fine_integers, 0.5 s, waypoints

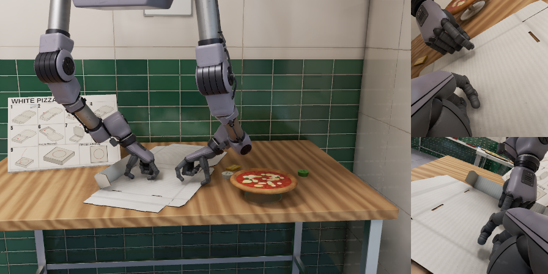R 146 -147 12, -28 8 -96, -14 98 12, 39, tips 14 7 114, 24 79 112, 5 44 74, -11 40 66, -27 37 59. L 138 45 0, -4 10 -99, -32 94 10, 31, tips 14 -14 111, 24 -76 107, 5 -44 74, -11 -40 67, -27 -37 60. Base. Camera -1080 -637 506, 91 33 -24, 34 -94 0
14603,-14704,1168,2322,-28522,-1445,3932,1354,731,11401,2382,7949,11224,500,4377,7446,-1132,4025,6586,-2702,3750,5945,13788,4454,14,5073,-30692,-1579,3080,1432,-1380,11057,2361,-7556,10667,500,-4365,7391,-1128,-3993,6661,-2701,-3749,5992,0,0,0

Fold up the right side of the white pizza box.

14512,-13631,2007,2380,-28497,-1701,2252,1158,2325,10584,2353,7911,11270,500,4400,7458,-1134,4017,6562,-2704,3749,5953,13135,4443,-1481,5049,-30649,-2111,4813,1616,-1216,11245,2663,-10579,11153,500,-4366,7400,-1135,-4014,6620,-2702,-3750,5956,2,3,-1
